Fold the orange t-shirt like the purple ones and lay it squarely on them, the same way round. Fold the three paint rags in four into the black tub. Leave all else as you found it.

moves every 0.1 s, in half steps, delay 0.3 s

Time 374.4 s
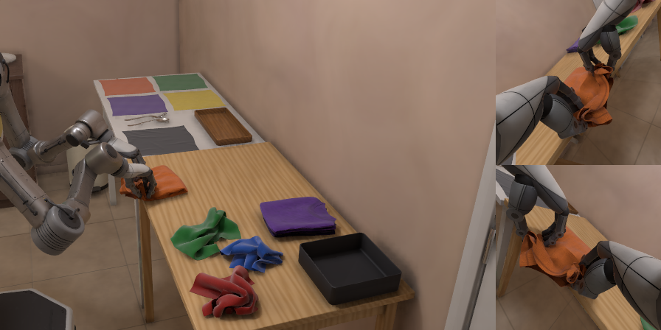C526 R421732666513598512571483569003t518544633i524562635m507564635r489558631e388698555 L406732695515599498402515513026t515469634i525427635m506426635r488429631e303728727

Rt501515494 L495508498498494488500t499506500i500491500
Rt501515494 L495508498499494482500t500502500i500496501m500496501r500498500
Rt501515494 L495510498498492476500t500502500i500497501m501497501r500498500
Rt501515494 L496512497499492473500t499505500i500495500m501495501r500495500
Rt501515494 L495514496500490470500t500503500i500496500r500496500
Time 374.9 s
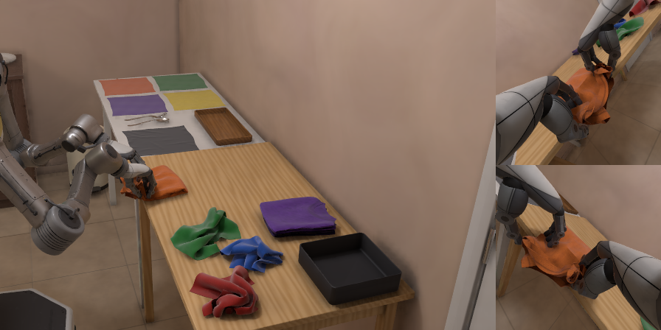C526 R421732666513598512571483569003t518544633i524562635m507564635r489558631e388698555 L406733694523597498403523508045t514478634i525416635m506417634r488420631e297729724

Rt501515494 L494512497500490470500t499504499i500497499m500495500r500496500e438502461
Rt501515494 L495512496499492473500t500502500m500497500e449498478
Rt501515494 L498510496499494478500t499505500i500496500m500495500r500496500e464498483
Rt501515494 L499508498499494482500t500503500i500501501m500498500r500498500e473498480
Rt501515494 L499506498500496487500e481500483
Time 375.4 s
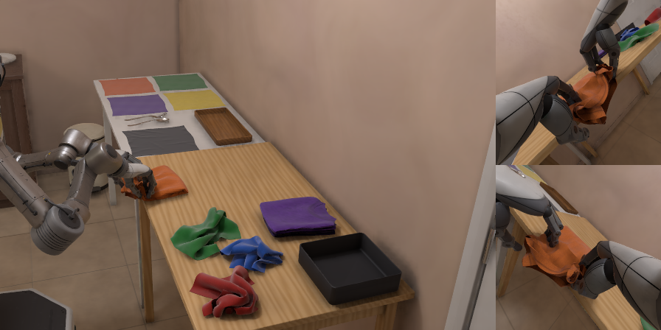C526 R421732666513598512571483568003t518544633i524562635m507564635r489558631e388698555 L406736694547588500412547500055t513482634i525411635m507411635r488415631e281731715

Rt501515494 L501502497500496488500t500499500i500501500m499498500e489500488
Rt501515494 L502502499501496490500t500498500i500503500m500503500r500502500
Rt501515494 L504500498500496488500t500498500i500505500m500505500e493500483
Rt501515494 L504500500500496487500t501496500i500505500m500509500r500505500
Rt501515494 L504500500500498484500i500505500m500505500e488500470
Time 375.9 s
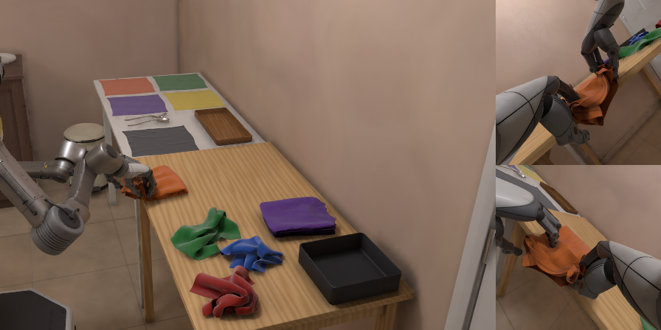C526 R421732666513598512571483568003t518544633i524562635m507564635r489558631e388698555 L406737693558581503419558496060t513485634i525411635m506407635r488412631e275730711

Rt501515494 L504500500502498483500t501496500i500505500m500505500r500505500
Rt501515494 L504500500501498481500t501497500i500505500m500505500
Rt501515494 L503500501501498481500t501497500i500505500r500504500
Rt501515494 L503500501502498483500t501497500m500505500e496488397
Rt501515494 L502502499500498488500t500499500i500501500m500500501r500503500e502490428
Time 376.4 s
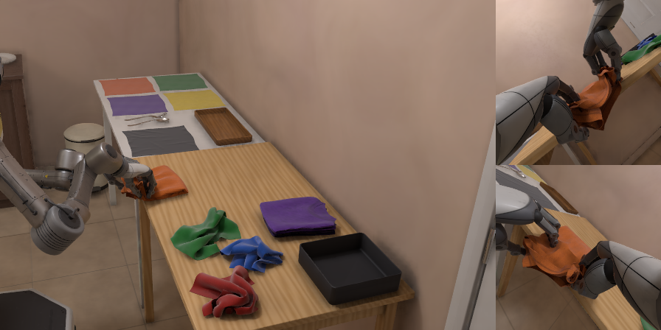C526 R421732666513598512571483568003t518544633i524562635m507564635r489558631e388698555 L408737693569572505428569495046t514480634i525419635m507416635r488419631e272730703

Rt501515494 L500504500500500496500t500491499i500505499m500502500r500505500
Rt501515494 L498502501t501484497i499509498m500505499e501504518
Rt501515494 Lt501481495i499512497m500507498r500504500e499508548
Rt501515494 Lt500489497i499509498r500504500e501508572
Rt501515494 Lt499498500i500505500m500503500r500504500e505508593
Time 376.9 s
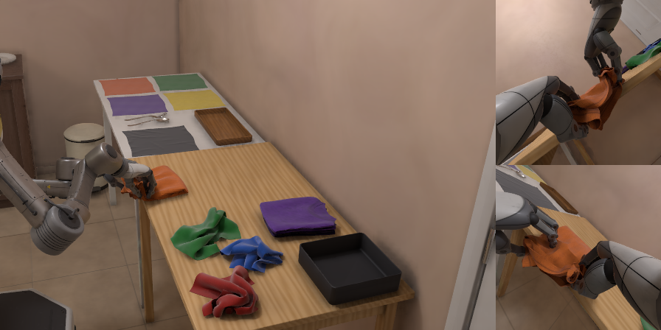C526 R421732666513598512571483569003t518544633i524562635m507564635r489558631e388698555 L410737693576565507435576495034t515473634i525424635m507420635r488424631e270729684

Rt501515494 Lt498504502i500502500r500504500e513504607
Rt501515494 Lt498506502i500502500e518500609
Rt501515494 L499502503499500498500t498505501i500501500m500501500r500501500e516496576
Rt501515494 L501502502500500496500t499506501i500498500m500499500r500498500
Rt501515494 L500502500t499507501i500495500r500495499
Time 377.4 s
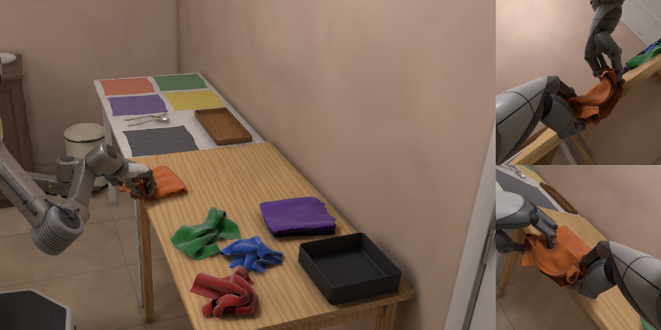C526 R421732666513598512571483568003t518544633i524562635m507564635r489558631e388698555 L409737693576565507435576494021t516464632i525429635m507425635r488429632e271730704

Rt501515494 Lt499506501i500495501m500499500r500495499
Rt501515494 Li500496501r500496500
Rt501515494
Rt501515494
Rt501515494 Lr500501500
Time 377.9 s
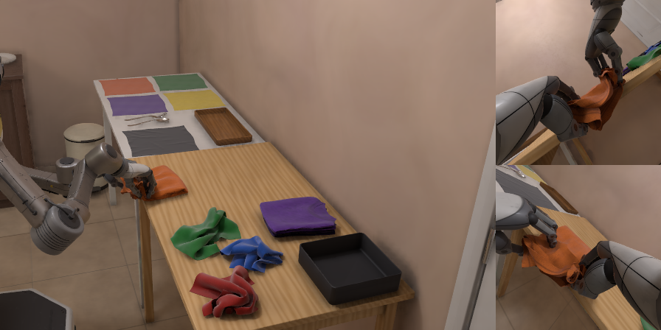C526 R421732666513598512571483568003t518544633i524562635m507564635r489558631e388698555 L410737693577563507437577494034t515474634i525423636m507424635r488423631e273730714

Rt501515494 Lm500500501
Rt501515494
Rt501515494 Li500501500
Rt501515494 Lm499501500
Rt501515494
Rt501515494
Rt501515494 Lt500499500i500501500m500502499
Rt501515494
Rt501515494 L501498502t500498500i500502500m501503500r500502500
Rt501515494 L501496502501500502500t500494499i500504499m500503499r500505500e505502502
Rt501515494 L501496502500500504500t501486497i499508498m500505499r500506500e506502503
Rt501515494 L501496502498500505500t502481495i499511497m500506498r500505500e505502497
Rt501515494 L500494500499500507500t501485496i499510498m500506499r500504500e506502494
Rt501515494 L500492500499498510500t500491497i499508498m500505499r500503500e510500501
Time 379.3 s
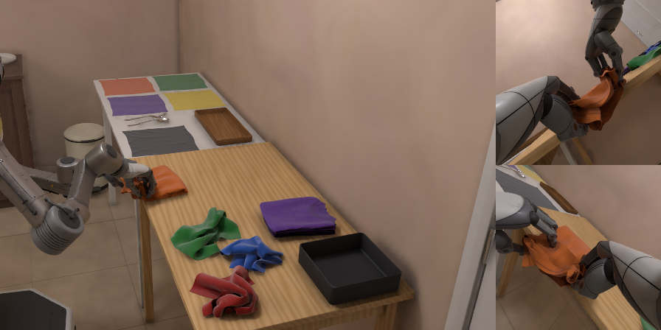C526 R421732666513598512571483568003t518544633i524562635m507564635r489558631e388698555 L410737693577564507437577495030t515472634i525426635m507425635r488426631e273730714

Rt501515494 L501492502500498512500t499493498i499508498m500505499r500504500e518500515
Rt501515494 L501492502499500514500t499493498i500508498m500505499e524500528
Rt501515494 L502494499499500519500t500493498m500505499r500503500e532498537
Rt501515494 L502494499499500523500t500492498i499508498m500505499r500503499
Rt501515494 L502492499498500526500t500491497i499508498m500505499r500503499
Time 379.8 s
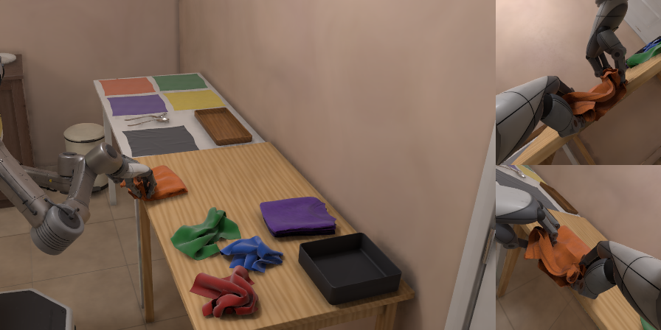C526 R421732666513598512571483568003t518544633i524562635m507564635r489558631e388698555 L411735693572569506431572494010t518458631i524433634m507430634r488432632e275730715

Rt501515494 L503490501497500529500t500491497i499508498m500505499
Rt501515494 L503490501498502530500t500490497i499509498m499506499r500503500
Rt501515494 L503490501498506530500t500490496
Rt501515494 L503492501500510525500t500489496i499509497m500506498r500503500
Rt501515494 Lt500488496i499510497m500506498r500503500
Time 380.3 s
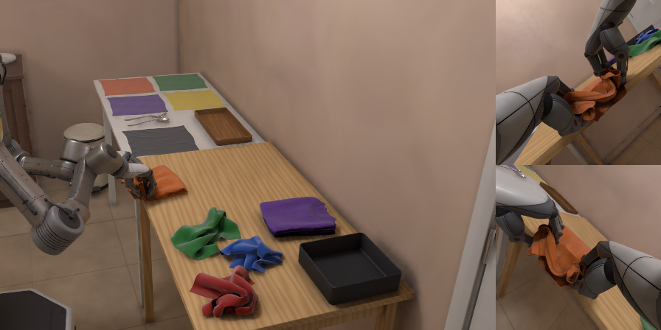C526 R421732666513598512571483568003t518544633i524562635m507564635r489558631e388698555 L411734694555583504417556493008t517458632i525434634m507432635r488434631e286729726

Rt501515494 Lt500488496
Rt501515494 Lt500488496
Rt501515494 Lt501487495m500506498r501502499
Rt501515494 L498500501498500501500t501487495
Rt501515494 Lt501487495
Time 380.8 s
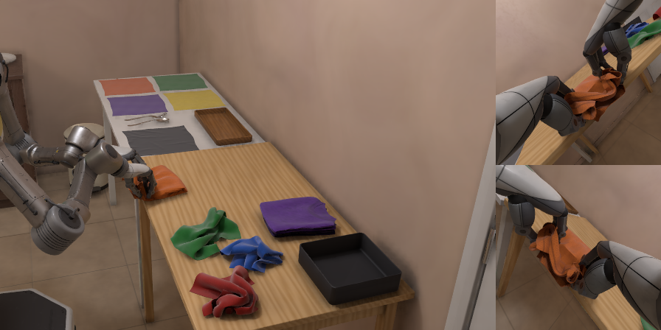C526 R421732666513598512571483569003t518544633i524562635m507564635r489558631e388698555 L411733694541591502409541497007t517458632i525436635m506434635r488437632e296727733

Rt501515494 Lt501487495r500502500
Rt501515494 Lt501487495
Rt501515494 Lt501487495
Rt501515494 Lt501487495
Rt501515494 Lt501487495i499510497
Rt501515494 Lt501487495
Rt501515494 Lt501487495
Rt501515494 Lt501486495
Rt501515494 Lt501486495
Rt501515494 Lt501486495
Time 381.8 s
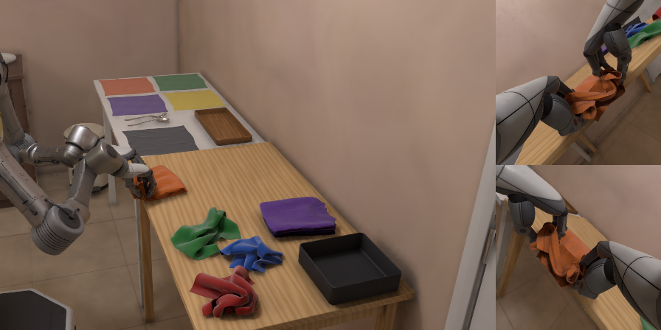C526 R421732666513598512571483569003t518544633i524562635m507564635r489558631e388698555 L411733694541591501409541497007t517458632i525436635m507434635r489438632e296727733

R497500499t501513495 Lt501486495m500506498r500502499
R496498497496500505500t500505498i500496498m500498499r500504500 L498500501500502500500t501486495
R494498494495502507500t499497501i501500500m500501500r500507500 L498500501500504500500t501486495
R493500492496502505500t498489501i501507500m500505500r500510500 L499500503500506500500t501486495r500502500
R492500493496502502500t499492501i500504500m500502500r500505500 L499500503500508500500t501486495
R493500495t498491500i500507500m499504500r500505500 L499500503499510498500t501486495
R493500495498502501500t500497500i500503500m499502500r500502500 L499500503499510498500t501486495
R493500495500504500500t499496500i500505500m500505500r500505500 L499500503498510501500t501486495
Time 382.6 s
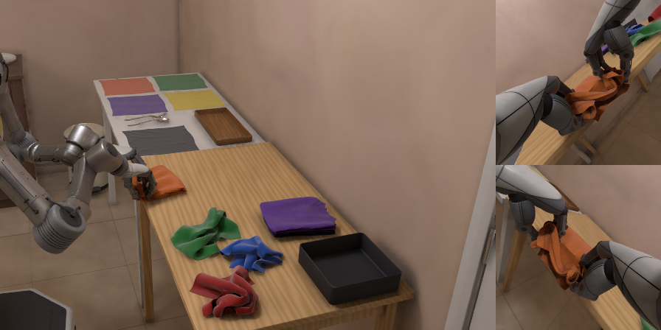C526 R420732665509599509572487568014t516536634i525566635m507567635r489567631e389697555 L411733694540591500409540501006t517458633i525436635m507435635r489438632e296726735

R493500495 L499500503498512501500t501486495
R493500495502502499500t499495500i500507500m500507500r500506500 L500500504500512500500t501486495
R494502497504504498500t499497500i500505501m500504500r500503500 L500500504499512498500t501486495
R494502497503504496500t499495500i500507501m500507500r500505500 L499500503499510498500t501486495m499506498
R495502498503504496500i500504500m500504500r500503500 L499500503500510500500t501486495i498511497
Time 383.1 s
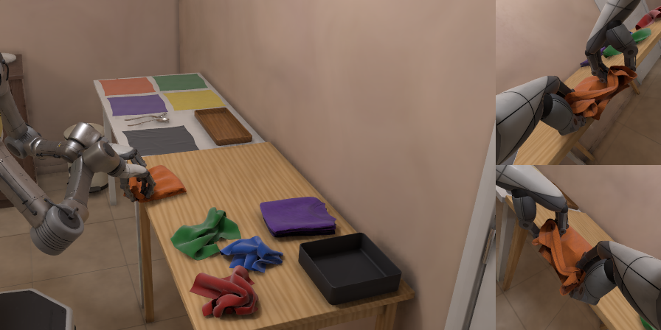C526 R419733664509599509573487567027t515530634i525573635m507574635r489572631e388698555 L411733694540591496409540510006t517458633i525436635m507435635r489439632e296723742

R495502498503504496500t499494500i500506500m500507500r500506500 L499500503500510500500t501486495
R497502499504504495500t499492500i500509500m500509500r500507500e491506496 L501500502498508501500t501486495i498511496r500502499
R497504499507504492500t499492500i499511500m500511500r500508500 Lt501485495m500507498
R495506498511504487500t500498500i500504500m500504501r500502500 L498500501499504498500t501485495i499511496
R495508498515504481500t500497500i500503500m500504501r500503500 L498500501t501485494
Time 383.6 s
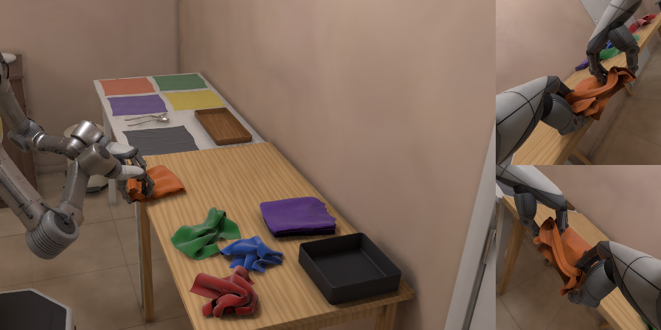C526 R417733663513599511575483563044t514522634i525582635m506583635r489580631e385700554 L411733695540591492411541519006t517458633i524436635m506435635r489439632e297719749

R495510498517506477500t499497500i500503499m500503500r500503500 L500500500500500500500t501485494r500502500
R494512501519506476500i500500499 L500502500t501485494
R494512501519506476500t500498500i500499500r500502500e442536493 Lt501485494
R496510500517506477500i500498501m500499500 Lt501485494
R496510500515506481500t500499500m500497501 Lt501485494
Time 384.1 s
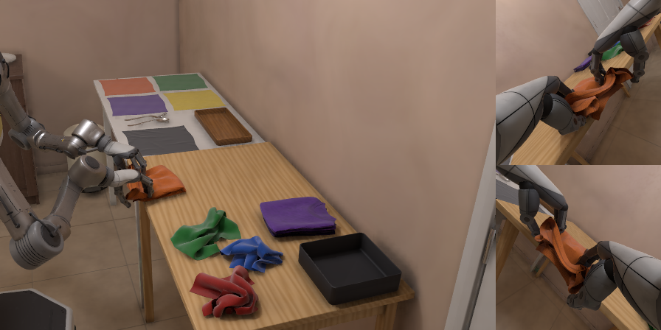C526 R417735663529593522574464557060t513515634i525591635m507592635r488587631e375707551 L411733695540591491411541521006t517458633i525437635m506436635r489440632e297718751

R496508502510506485500m500496500 Lt501485494
R497504504508504489500t500501500i500498500m500498500r500499500 Lt501485494
R499502503506504490500t500501500i500500499r500498500 Lt501485494
R499502503505504493500t500506500i500497500m500498500r500495500 Lt501485494
R500500504507504492500t501514499i500493500m500496500 Lt501485494
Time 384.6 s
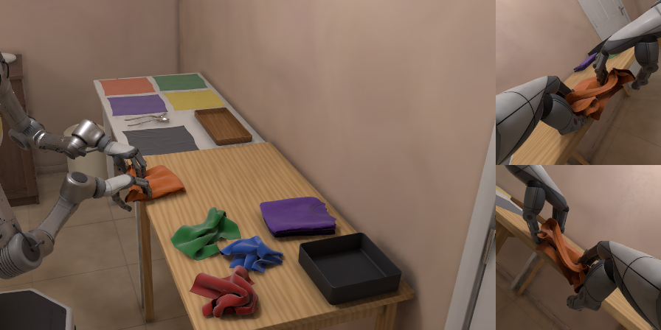C526 R417737664545584531569445547059t513514634i525588636m507590635r488589631e361715550 L411733695540591491411541521006t517458633i525437635m506436635r488440632e297718751

R502500504508504489500t501514498i500492499m500495499r500497500 Lt501485494
R504500503507504487500t501519496i499488498m500492499r500496500 Lt501485494
R502500504508504486500t501515497i499489499m500492499r500494500 Lt501485494
R502502504508504486500t500511497i500491499m500492499r500493500 Lt501485494
R504502503508504486500t499507498i500492499m500493499r500493500 Lt501485494
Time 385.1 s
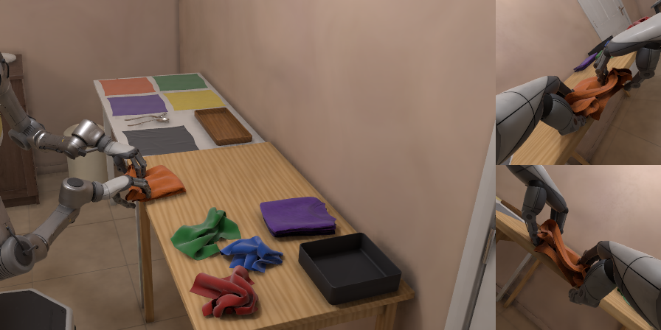C526 R418737665554577534565436541039t515528633i525580635m507585635r488583631e355719552 L411733695540591491411541521006t517458633i525437635m506436635r488440632e297718751

R503502501508502486500t499503500i500494499m500494500r500494500 Lt501485494
R501502502508502489500t498500501i500497500r500496500 Lt501485494
R501502502505502493500t498497502r500496500 Lt501485494
R500502500503500494500t498496502i500499500r500497500 Lt501485494
R500500500t498495502i500500501r500497500 Lt501485494
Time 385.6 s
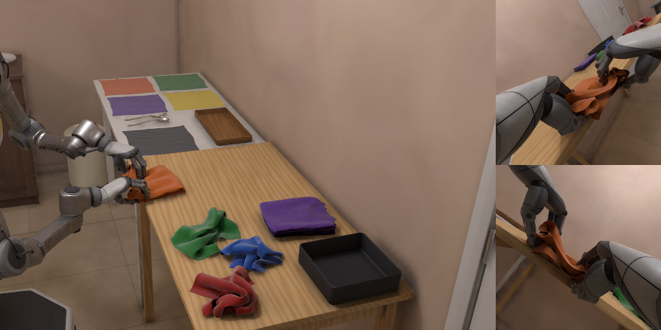C526 R419737666564567538558426534015t517541630i524570634m507575634r489573631e350722554 L411733695540591491411541521006t517458633i525437635m506436635r488440632e297718751

Rm500499501 Lt501485494
Rt499497501i500500501r500498500 Lt501485494
Rm500498500r500498500 Lt501485494
Rr500498500 Lt501485494
Rt500499500 Lt501485494
Rt499497500i500501500m500499500r500502500 Lt501485494
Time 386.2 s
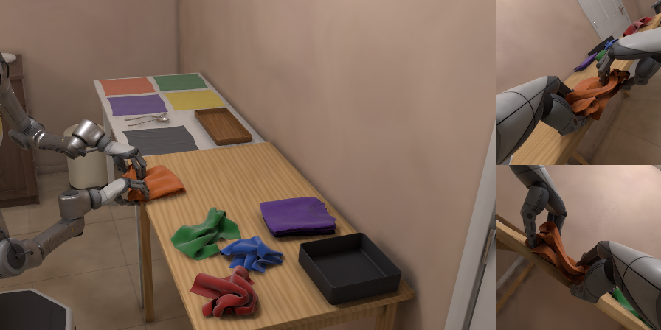C526 R420737666567564539555423532022t516534634i524570635m507573635r489568631e350722555 L411733695540591491411541521006t517458633i525437635m506436635r488440632e297718751

R500498500498500501500t499495500i500503500m500501500r500506500 Lt501485494
R501498502497500504500t499495500r500507500 Lt501485494
R501496502t500498500m500499500r500503500 Lt501485494
R500494500497500504500 Lt501485494
R500494500497500506500t500501500i500498500m500498500r500498500 Lt501485494
R501494502497500506500t500505500i500497500r500496500 Lt501485494
R501494502495502507500t501512497i500493498m500497499r500495500 Lt501485494
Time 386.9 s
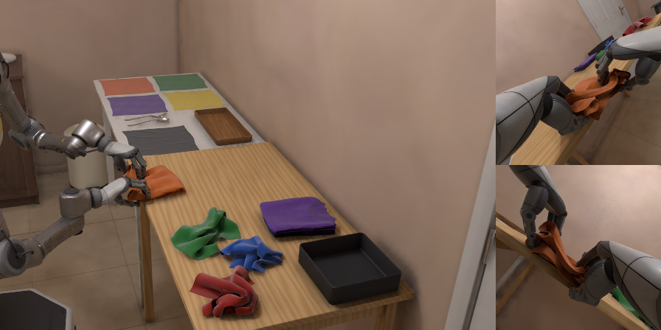C526 R420737667566565538556424533029t515529634i524573635m507574635r489574632e350722555 L411733695540591491411541521006t517458633i525437635m506436635r488440632e297718751

R502494499494502510500t502519495i499490497m500495498r500496500 Lt501485494
R502492499493500513500t501516495i499491497m500495498r500497500 Lt501485494
R501492502492500514500t500510497m500496499 Lt501485494
R501492502491500516500t499507498i499493498m500496499r500498500 Lt501485494
R503492501490500519500t499507498e536488508 Lt501485494
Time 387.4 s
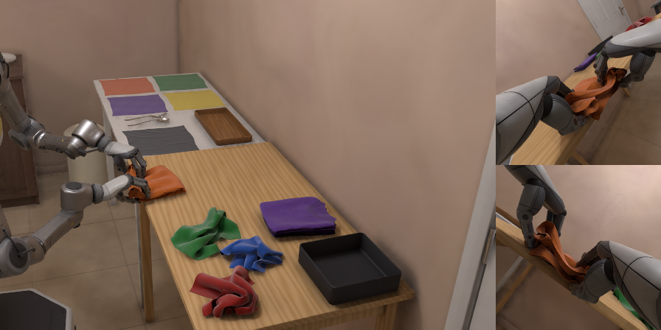C526 R420736667561571535562430535012t517540631i524567634m507570634r489568631e351722556 L411733695540591491411541521006t517458633i525437635m506436635r488440632e297718751

R503492501486500521500t500507497i499492498m499496499r500498500e541486509 Lt501485494
R503490501486500524500t500508497e545486516 Lt501485494
R503490501486500524500t500508497m500496499e547484515 Lt501485494
R503492501487496518500t500508497i500492498r500499500 Lt501485494
R503492501491494512500t500509497m500496499 Lt501485494
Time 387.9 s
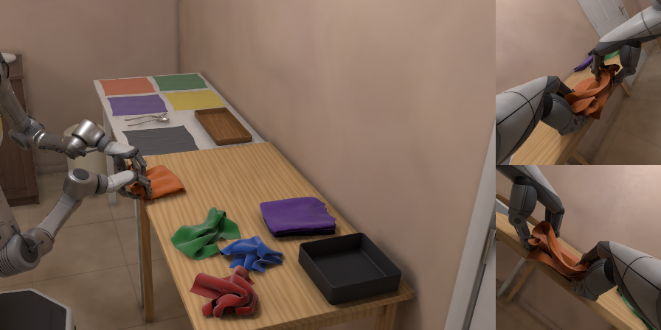C526 R421734667548583528572444542007t518544631i524566634m507568634r489565631e358720557 L411733695540591491411541521006t517458633i525437635m506436635r488440632e297718751

Rt500509497i499492498r500499500 Lt501485494
Rt500510497i499492498r500499500 Lt501485494
Rt500510496m500496499r500499500 Lt501485494
Rt500510496i499491497m500495499r500499500 Lt501485494
Rt500511496r500499500 Lt501485494
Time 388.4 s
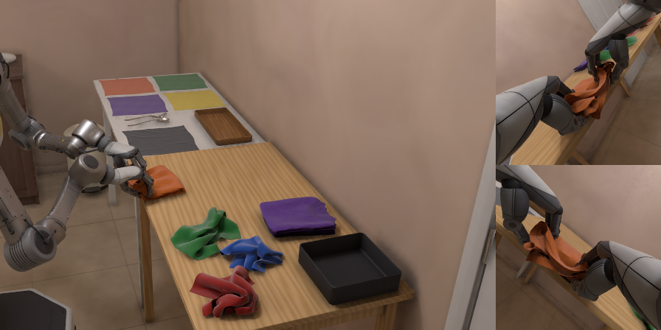C526 R421733667535591521577459548006t518543631i525565634m506566634r489564631e367716559 L411733695540591491411541521006t517458633i525437635m506436635r488440632e297718751

Rt500511496r500499500 Lt501485494
R497500499t500511496i499491497r500499500 Lt501485494
Rt500511496 Lt501485494
Rt500511496 Lt501485494
Rt500511496 Lt501485494
Rt500511496 Lt501484494
Rt500511496 Lt501485494
Rt500511496i499490497m500495499r500499500 Lt501485494
Rt500512496 Lt501484494
Rt500512496 Lt501484494
Rt501513495m500495498r500499500 Lt501484494
Rt501513495i499490497 Lt501484494
Rt501513495m499494498 L500500500t501484494
R499496498500498500500t501513495 L500496500t501484494
R499492498t501513495 L500492500499500498500t501485494
R499488498502498499500t501513495i498489497r500499500 L500488500t501485494
R499484498502496499500t501513495 L501486502498498496500t501485494
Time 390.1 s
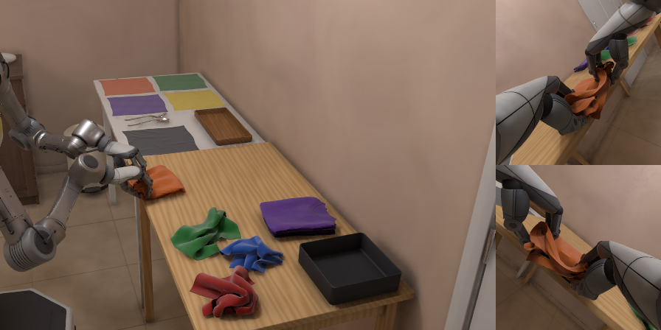C526 R421733667535591522577459548005t517543632i525564635m506565635r489560632e367716559 L411732695539591491411540521006t517458633i525437635m506436635r488440632e297718751

R499482498501496497500t501514495 L501482502t501485494
R499480498501496497500t501514495m500494498r500499500 L501480502500498496500t501485494
R498480496503496496500t501514495 L499478503t501485494e506494506
R498480496503496496500t501514495i498489496 L499478503501498497500t501485494e507494508
R498480496501496497500t501515495 L501478502500498496500t501485495i498511496
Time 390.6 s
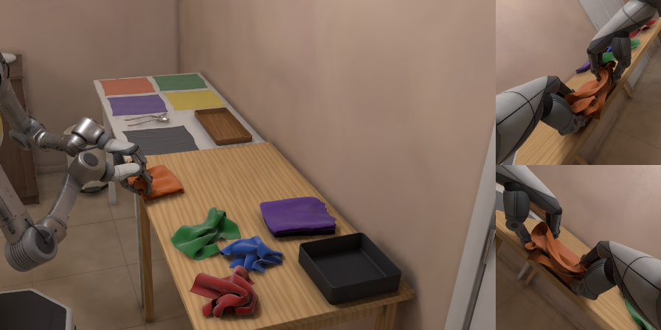C526 R421729667535591523575458550004t517543632i525563635m506564635r489559632e368715558 L412729695541591491412542519005t517458633i525437635m506436635r488441632e298718751

R499480498502496499500t501515495 L501480502t501485495
R499480498504496498500t501515494m500493497r500499500 L501482502499500498500t501485494
R499482498t501515494i499488496 L501482502499498498500t501485494
R498484496501498497500t501515494 L500484500501498497500t501485494
R498486496501498497500t501515494 L500486500501500497500t501485494
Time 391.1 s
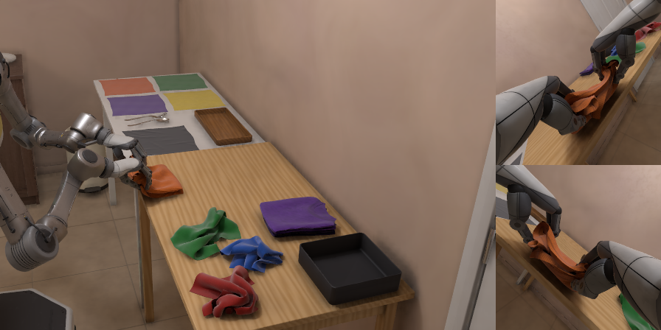C526 R421724666536589527573455552004t518544633i524563636m506564636r489559632e370713556 L412724696544589491413545518005t517458633i524437635m506436636r488441632e299718752

R499490498501498497500t501515494 L498488501499500498500t501485494
R498492501t501515494 L498492501t501485494
R497496499t501515494 Lt501485494
Rt501515494 Lt501485494
Rt501515494 Lt501485494
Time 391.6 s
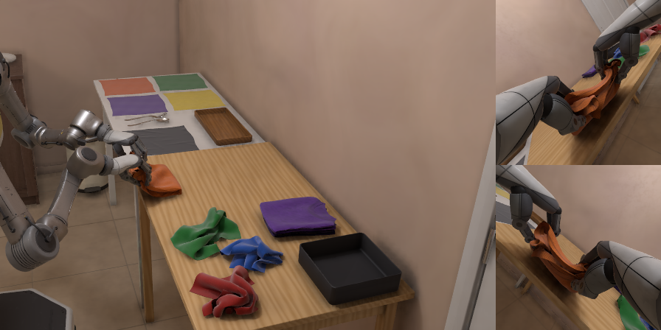C526 R421721666538588528571453553004t518544633i525563636m506564636r489558632e371712555 L413720696546588491413547517005t517458633i524437635m506436636r488441632e300717752

Rt501515494 Lt501485494
Rt501515494 Lt501485494
Rt501515494 Lt501485494
Rt501515494 Lt501485494
Rt501515494 Lt501485494
Rt501515494 Lt501485494
R500496500t501515494 Lt501485494
R504492500500498500500t501515494e515490499 L503492501t501485494
R510486501t501515494e522484499 L509486500t501485494
R514480501499498503500t501515494 L516480500501500502500t501485494
R519474501t501515494 L520474503t501485494
R524470503498500501500t501515494 L521470505501502502500t501485494
